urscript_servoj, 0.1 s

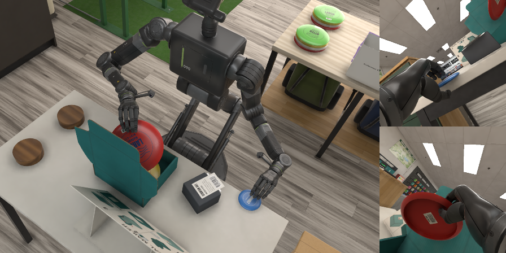R joints 34 38 -45 124 -7 -17 56, 476 -10 272, 65 64 -41, 29 29 91, 0, tips 14 42 121, 16 56 124, 4 55 123, -12 54 120, -28 56 109. L joints -20 2 57 93 123 -63 -102, 279 474 8, 87 -7 -49, -49 4 -87, 45, tips 15 -17 124, 21 -76 125, 4 -77 125, -12 -77 122, -28 -79 109. Torso joints 277. Base. Camera 1132 542 1378, -56 -28 -78, -55 83 10
servoj([0.5985, 0.6716, -0.7829, 2.1677, -0.1283, -0.3048, 0.9736]) # right
rq_move(255) # right
set_thumb([0.014, 0.042, 0.121]) # right
set_index([0.016, 0.056, 0.124]) # right
set_middle([0.004, 0.055, 0.123]) # right
set_ring([-0.012, 0.054, 0.120]) # right
set_little([-0.028, 0.056, 0.109]) # right
servoj([-0.3562, 0.0411, 0.9911, 1.6304, 2.1480, -1.1042, -1.7859]) # left
rq_move(136) # left
set_thumb([0.015, -0.017, 0.124]) # left
set_index([0.021, -0.076, 0.125]) # left
set_middle([0.004, -0.077, 0.125]) # left
set_ring([-0.012, -0.077, 0.122]) # left
set_little([-0.028, -0.079, 0.109]) # left
set_torso([0.277])
set_base([0.000, 0.000, 0.0000])

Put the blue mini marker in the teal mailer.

servoj([0.5877, 0.6667, -0.7739, 2.1652, -0.1338, -0.2962, 0.9757]) # right
set_thumb([0.016, 0.056, 0.116]) # right
set_index([0.019, 0.039, 0.116]) # right
set_middle([0.004, 0.050, 0.120]) # right
set_ring([-0.011, 0.054, 0.119]) # right
set_index([0.021, -0.077, 0.126]) # left
set_little([-0.027, -0.080, 0.109]) # left
set_base([0.000, 0.000, 0.0004])
